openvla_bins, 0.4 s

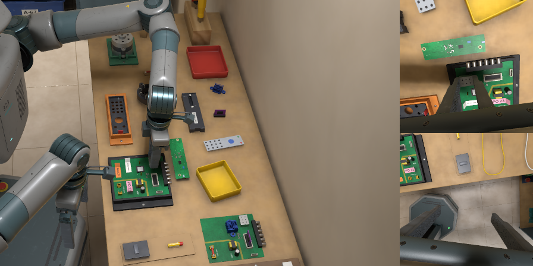R -308 218 1471, -10 67 74, -11 73 -68, 128. L -141 78 1789, -15 65 75, 18 76 -62, 32. Camera 2207, 10 -67 -73

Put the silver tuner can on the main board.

128 128 128 128 128 128 255 128 131 130 126 132 124 44
